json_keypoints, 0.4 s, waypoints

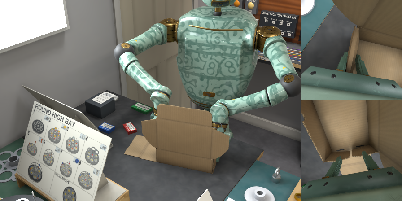R 482 -131 84, 1 -1 -100, 100 5 1, 63. L 487 107 31, 43 -1 -90, 2 -100 2, 25. Base. Camera 1659 318 1000, -80 -34 -50, -37 93 -4
{"right": {"points": [480.9, -130.0, 203.7, 440.6, -133.4, 83.4, 523.2, -129.3, 84.1]}, "left": {"points": [436.0, 108.3, 139.4, 487.6, 84.2, 31.4, 486.9, 128.9, 30.4]}, "base": [0.0, 0.0, 0.000]}

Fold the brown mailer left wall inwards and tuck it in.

{"right": {"points": [484.2, -130.7, 193.3, 441.6, -134.3, 73.5, 525.8, -130.2, 73.1]}, "left": {"points": [438.5, 111.7, 135.0, 488.7, 99.9, 25.9, 488.3, 126.0, 26.0]}, "base": [0.0, 0.1, 0.000]}
